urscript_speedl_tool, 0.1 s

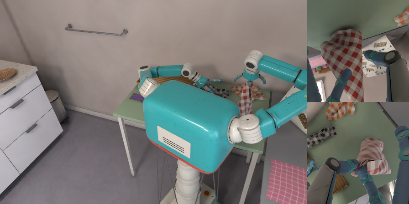R 463 759 1072, 19 88 44, -28 47 -83, 0, tips 0 -8 121, 75 0 122, 0 4 120, -75 0 122. L 299 914 1212, 72 65 -24, 5 30 95, 33, tips 0 23 124, 96 0 108, 0 -23 123, -91 0 113. Base. Camera 1095, -6 62 78, 100 9 0

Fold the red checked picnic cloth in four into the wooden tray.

speedl(in_tool([0.005, -0.079, -0.083, 0.28, 0.00, 0.10]), a=5) # right
rq_move(255) # right
set_thumb([0.000, 0.000, 0.000]) # right
set_index([0.000, 0.000, 0.000]) # right
set_middle([0.000, 0.000, 0.000]) # right
set_ring([0.000, 0.000, 0.000]) # right
speedl(in_tool([0.003, -0.019, 0.001, 0.21, -0.35, 0.48]), a=5) # left
rq_move(188) # left
set_thumb([0.000, 0.000, 0.000]) # left
set_index([0.000, 0.000, 0.000]) # left
set_middle([0.000, 0.000, 0.000]) # left
set_ring([0.000, 0.000, 0.000]) # left
set_base([0.000, 0.000, 0.00])
